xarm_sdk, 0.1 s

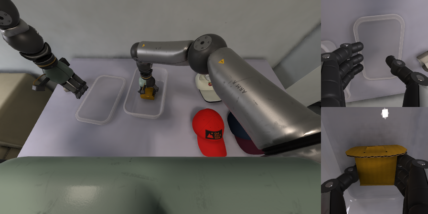R 587 77 788, 0 0 -100, 12 99 0, 36, tips 0 -29 145, 23 25 146, 0 25 146, -23 25 146. L 453 382 984, 0 1 -100, 34 94 1, 41, tips 0 30 145, 23 -28 147, 0 -28 147, -23 -28 147. Base. Head 0 60. Camera 122 3 1413, 50 0 -87, 0 -100 0
right.set_servo_cartesian([587.3, 77.3, 788.1, -179.8, 0.2, 172.9])
right.set_gripper_position(241)
right.move_thumb(0.0, -28.6, 144.6)
right.move_index(23.0, 25.3, 146.3)
right.move_middle(0.0, 24.8, 146.2)
right.move_ring(-23.0, 24.9, 146.3)
left.set_servo_cartesian([453.4, 382.0, 983.6, 179.6, 0.0, 160.1])
left.set_gripper_position(273)
left.move_thumb(0.0, 30.1, 144.9)
left.move_index(23.0, -28.1, 146.6)
left.move_middle(0.0, -28.1, 146.6)
left.move_ring(-23.0, -28.1, 146.6)
base.move(0.0, 0.0, 0.0)
head.move(0.1, 60.0)

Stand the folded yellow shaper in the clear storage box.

right.set_servo_cartesian([587.3, 77.2, 788.3, -179.8, 0.3, 172.9])
right.set_gripper_position(264)
right.move_thumb(0.0, -30.6, 144.6)
right.move_index(23.0, 27.3, 146.4)
right.move_middle(0.0, 26.7, 146.3)
right.move_ring(-23.0, 27.1, 146.4)
left.set_servo_cartesian([453.1, 381.9, 983.8, 179.6, 0.0, 160.1])
left.set_gripper_position(270)
left.move_thumb(0.0, 30.0, 145.5)
left.move_index(23.0, -27.5, 147.0)
left.move_middle(0.0, -27.5, 147.0)
left.move_ring(-23.0, -27.5, 147.0)
base.move(-0.2, 0.0, 0.0)
